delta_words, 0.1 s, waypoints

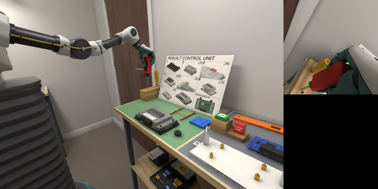R 26 109 953, 4 100 2, 84 -4 55, 34, tips 2 23 122, 21 69 125, 3 75 126, -14 63 122, -28 65 109. Base. Camera 356, -3 32 95, 100 9 0

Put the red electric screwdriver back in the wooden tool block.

R up 5 tipaway 0 close 16t515550477i499469487m501476491r501498499l500500500 B500500500
